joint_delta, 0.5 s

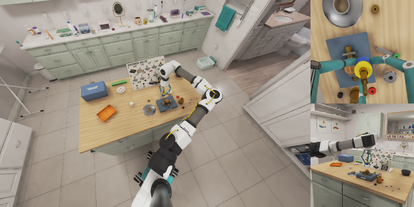R joints 58 113 -52 94 -77 93 -114, 301 -621 1035, 1 1 -100, 18 -98 -1, 31, tips 0 -19 199, 20 12 199, -20 12 199. Torso joints 326. Base. Head -59 58. Camera 55 -70 1837, 27 -45 -85, -85 -52 0

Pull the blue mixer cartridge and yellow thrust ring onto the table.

R429331568387402491526485t500516495i480488493m520487492 B500500500
